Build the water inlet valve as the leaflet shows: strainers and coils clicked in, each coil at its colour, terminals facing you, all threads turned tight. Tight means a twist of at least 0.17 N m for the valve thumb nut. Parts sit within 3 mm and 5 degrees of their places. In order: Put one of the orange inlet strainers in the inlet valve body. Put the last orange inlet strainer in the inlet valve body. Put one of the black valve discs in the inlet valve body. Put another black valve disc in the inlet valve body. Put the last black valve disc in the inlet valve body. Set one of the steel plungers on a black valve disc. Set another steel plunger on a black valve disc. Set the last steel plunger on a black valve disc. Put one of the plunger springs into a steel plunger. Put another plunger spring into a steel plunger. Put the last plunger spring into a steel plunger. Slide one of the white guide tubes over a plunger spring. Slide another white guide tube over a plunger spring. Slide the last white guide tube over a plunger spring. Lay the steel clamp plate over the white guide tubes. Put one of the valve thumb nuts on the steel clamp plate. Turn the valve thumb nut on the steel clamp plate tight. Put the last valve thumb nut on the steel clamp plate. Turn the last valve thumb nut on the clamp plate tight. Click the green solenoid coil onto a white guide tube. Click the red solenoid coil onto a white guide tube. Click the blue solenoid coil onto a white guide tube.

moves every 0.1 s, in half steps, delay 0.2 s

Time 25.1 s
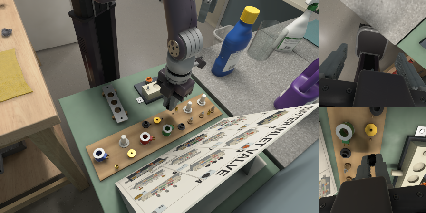C552 R524617342501600500424501565014e497505373 L558590436500600500452500412094e532476468

R514492606502478501500
R512498605502478501500
R508510593502480501500
R507524573503484499500
R504530542
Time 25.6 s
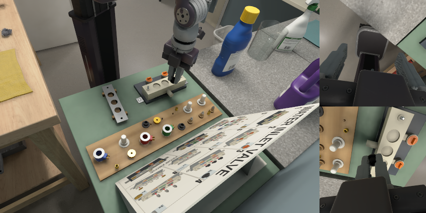C552 R527613367500600499413500550014e500494387 L558590436500600500452500412094e532477468

R500526517
R500516504
hold
hold
hold
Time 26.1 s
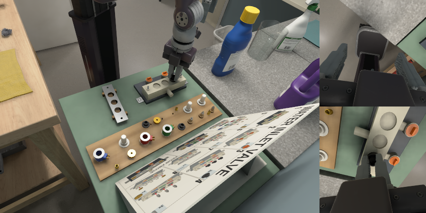C552 R528619374500600500411500546014e504498390 L558590436500600500452500412094e532477468

R497500503
R497502501
R497506501
R499508502
hold
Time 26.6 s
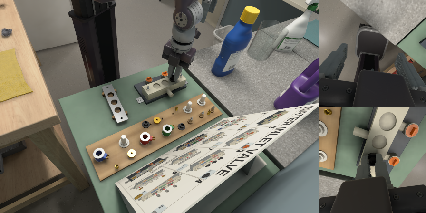C552 R528619374500600500411500546014e504498390 L558590436500600500452500412094e532476468

R499500502
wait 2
R499502502
R499506502500498500510
R499504502500498500508
hold
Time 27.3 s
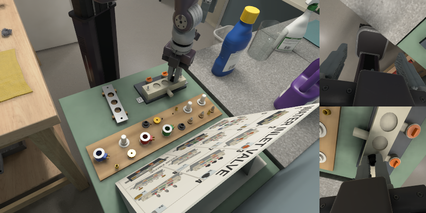C552 R528621374500600500411500546014e505499390 L558590436500600500452500412094e532476468

hold
R497492501
R500470496
R500448487500498500500
R505452463500488500500
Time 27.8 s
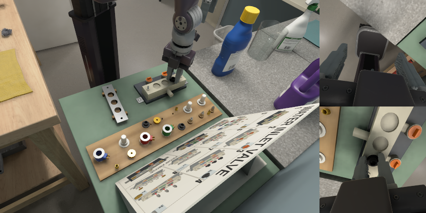C552 R528621374500600500411500545022e505500390 L558590436500600500452500412094e532476468

R510470440500474500500
R511490430500466500500
R512500428500464500500
R511504431497464501500
R510504433498462499500
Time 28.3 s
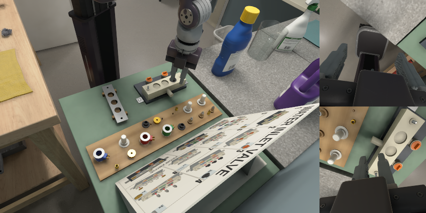C552 R530612363500600501404500530022e501496386 L558590436500600499452500412094e532477468

R510502433498462499500
R510504433498464499500
R510504433498464499500
R512506434498464499500
R511512442498468499500
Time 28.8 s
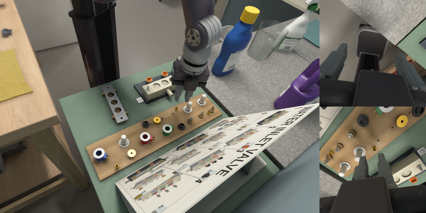C552 R533614343500600501400500495022e501504376 L558590436500600499452500412094e532476468

R507518453498474499500
R504514474498484499500
hold
hold
hold
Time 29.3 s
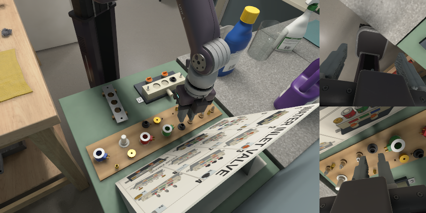C552 R535618329500600501405500469022e501515369 L558590435500600500452500412094e531476468

hold
R499520502
R499540502
R499544502
R501536503
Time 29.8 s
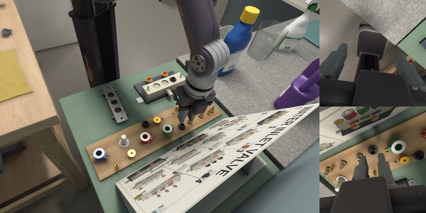C552 R536619329500600500405500469022e501516369 L558590436500600500452500412094e532476468

R499524504
R499512504
R499506504
R499504502
hold
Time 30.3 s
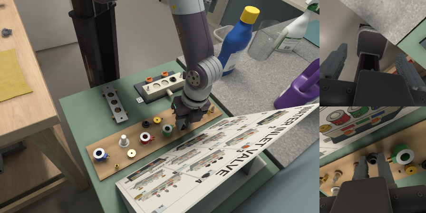C552 R536628329500600500405500469022e502524368 L558590436500600500452500412094e531476468

hold
R499498504500500500478
hold
hold
R499496502
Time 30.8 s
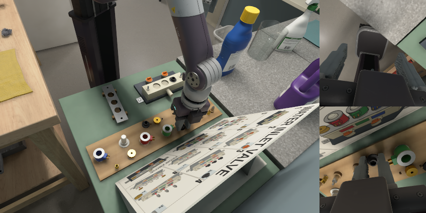C552 R536629329500600500405500469022e502524368 L558590436500600500452500412094e531476468

R499492502
R499472502
R498446506
R494426517
R487422536
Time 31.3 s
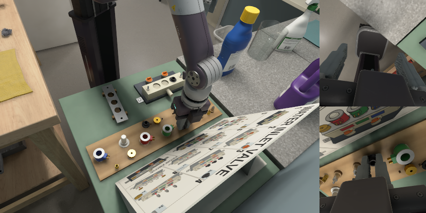C552 R536627329500600500405500469014e502522368 L558590435500600500452500412094e531476468

R477446562
R468476586
R464492595
R463494597
R463494597
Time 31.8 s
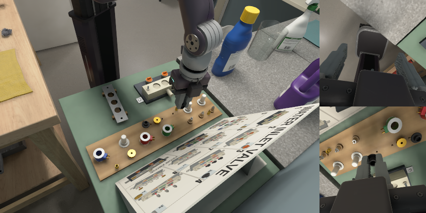C552 R531613341501600499405500469014e499503375 L558590436500600500452500412094e532476468

R464496595
R469512582
R476526564
R487530536
R495524513
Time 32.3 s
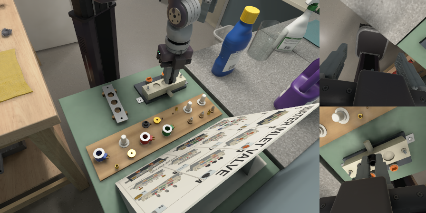C552 R522613365500600499405500469014e498494386 L558590436500600500452500412094e532477468

R499514504
hold
hold
hold
R499500502
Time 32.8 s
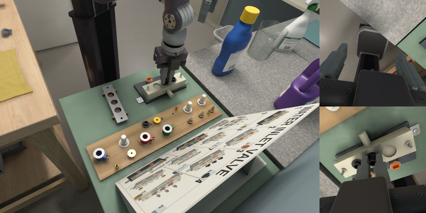C552 R521619369500600500405500469014e500497387 L558590436500600500452500412094e532476468

R499502502
R499506502
R499508502
R499506502
hold
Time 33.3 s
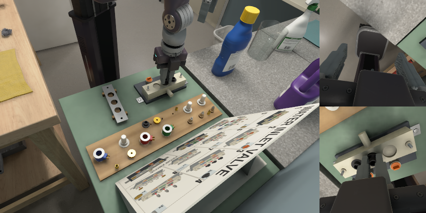C552 R521620370500600500405500469014e500497386 L558590436500600500452500412094e532477468

hold
hold
R499502504
R499504502500500500510
R499504502500500500508
R499496502
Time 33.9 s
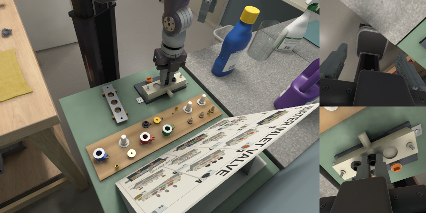C552 R521621370500600500405500469014e501499386 L558590436500600500452500412094e532476468

R497472497
R495450490500502500500
R487452472500512500500
R480468452500524500500
R477486442500532500500
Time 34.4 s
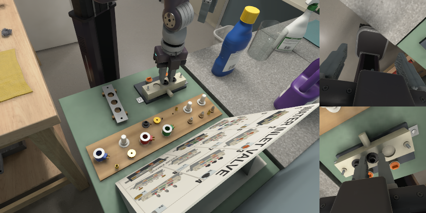C552 R521616368500600500405500469022e499495387 L558590436500600500452500412094e532476468

R479498443499534502500
R479504447499534502500
R479504447498536499500
R477504447498536499500
R477502447499534502500
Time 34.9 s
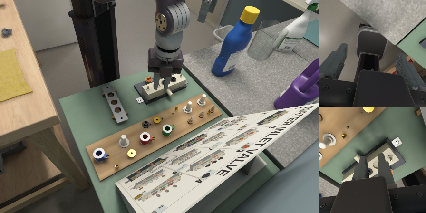C552 R515613354500600501400500497022e493494379 L558590435500600500452500412094e532477468

R479502447499534502500
R479504447498536499500
R479504447498536499500
R478504449497534501500
R481510454497530501500
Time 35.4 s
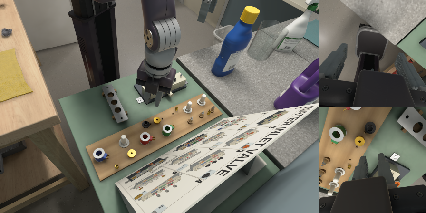C552 R509614339500600501405500530022e488499371 L558590436500600500452500412094e532476468

R486518463498524499500
R490514481500514500500
R498502495
R499496502
R500496504498500499500
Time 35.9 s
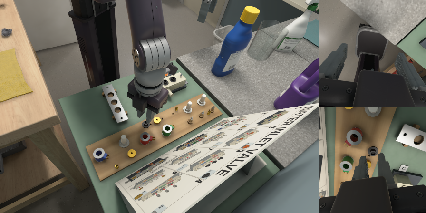C552 R505618328500600501415499552022e485505365 L558590435500600500452500412094e532476468

hold
R499502502
R499520502
R499538502
R499542502
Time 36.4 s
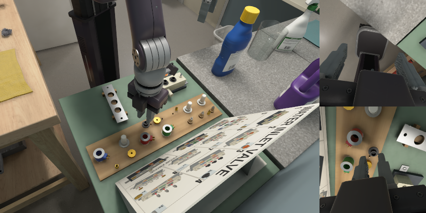C552 R505618327500600500415500553022e485505365 L558590436500600500452500412094e532476468

R499536502
R499524504
R499512504
R499506504
R499504502
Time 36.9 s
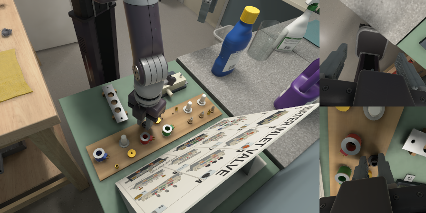C552 R505628327500600500415500553022e486513363 L558590435500600500452500412094e532476468

hold
hold
R499496502500500500478
hold
hold
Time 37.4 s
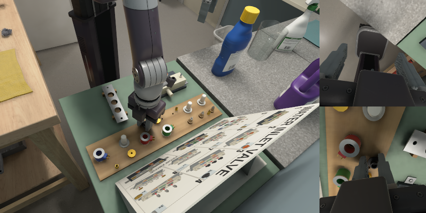C552 R505629327500600500415500553022e486514362 L558590436500600500452500412094e532476468

hold
R499492502
R499468502
R500442506
R501426526
R508426548500498500500
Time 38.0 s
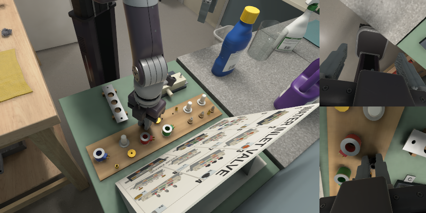C552 R505627327500600500415500553014e486512363 L558590435500600500452500412094e532476468

R514450576500494500500
R519478597502492501500
R519492608502492501500
R518496607502494501500
R515510596502494501500
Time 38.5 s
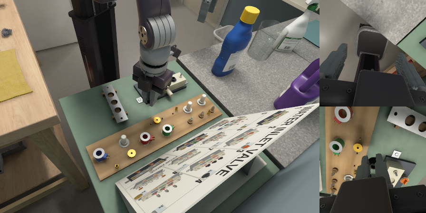C552 R508613342501600499413501550014e487496373 L558590436500600500452500412094e532477468

R514524578502494501500
R508528546
R502526518
R499516504
hold
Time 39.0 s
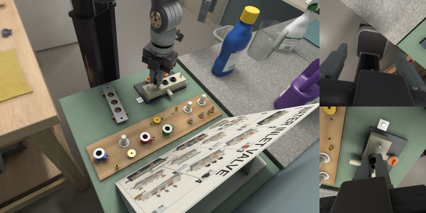C552 R512616363499600500411500545014e494495382 L558590436500600500452500412094e532477468

hold
hold
R501500503
R501504503
R499508502
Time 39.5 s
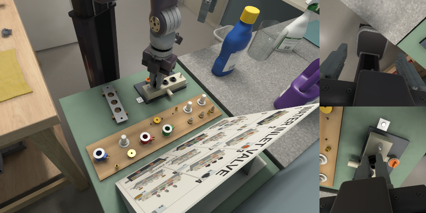C552 R512619363500600500411500546014e494496382 L558590436500600500452500412094e532476468

R497510501
R499506502
hold
R499498502
hold
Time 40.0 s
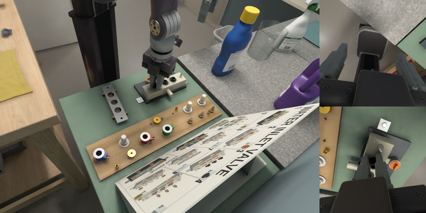C552 R512621363500600500411500546014e495498381 L558590436500600500452500412094e532477468

hold
hold
R499502502
R499506502500500500510
R499504502500500500508
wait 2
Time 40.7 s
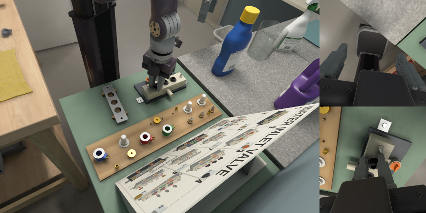C552 R512622363500600500411500546023e495499381 L558590436500600500452500412094e532476468

R499494502
R503470499
R512446492500496500495
R535448470500476500500
R561466446500456500500
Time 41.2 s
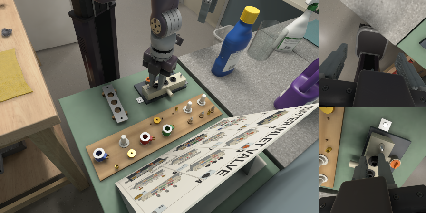C552 R513618362500600500411500545017e495497381 L559590435500600500452500412094e532477468

R577484431500442500500
R581494428500434500500
R581498428500432500500
R577498431499434497500
R564506443499442497500
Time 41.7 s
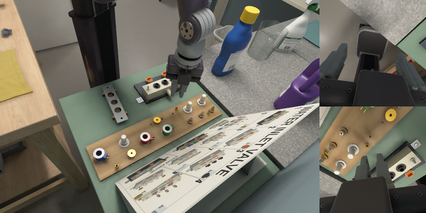C552 R531612346499600501400499499017e499499379 L559590435500600500452500412094e532477468

R548516456499456497500
R526512476498476499500
R508504495
R501498503
hold
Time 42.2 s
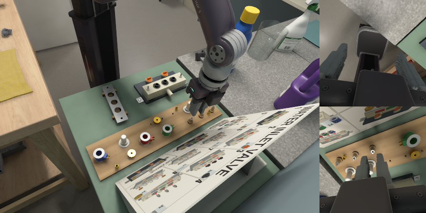C552 R544614334499600501408500460017e505514373 L558590435500600500452500412094e531476468

R499500504
R499522502
R499544502
R499552502
R499548502
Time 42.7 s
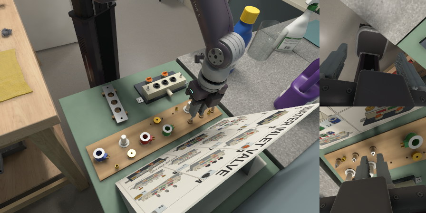C552 R544618334499600500408500461017e505516373 L558590436500600500452500412094e531476468

R499532504
R499518504
R499508502
R499504502
hold
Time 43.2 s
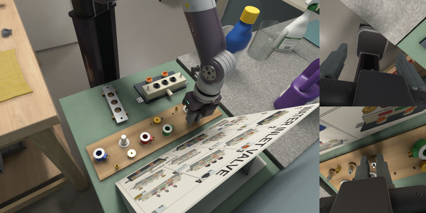C552 R544628334499600500408500461017e506525372 L558590436500600500452500412094e531476468

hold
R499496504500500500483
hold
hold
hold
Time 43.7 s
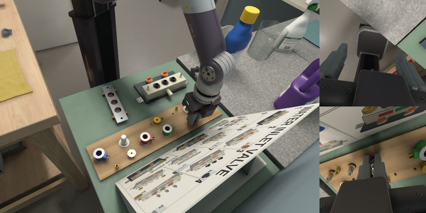C552 R544628334500600500408500461009e506525372 L558590436500600500452500412094e531476468

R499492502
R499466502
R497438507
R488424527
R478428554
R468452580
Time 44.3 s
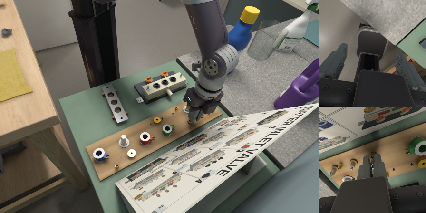C552 R544622334500600500408500461009e506519372 L558590435500600500452500412094e531476468

R460480600502500501500
R457494608
R457496608
R459500602
R464506591
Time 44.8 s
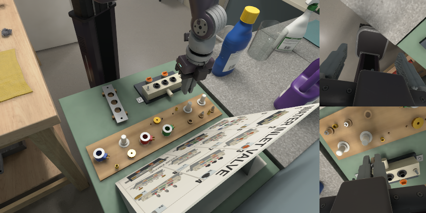C552 R536611355501600499408500461009e503499384 L558590436500600500452500412094e532476468

R476518559
R490524526
R497518507
hold
R497498501
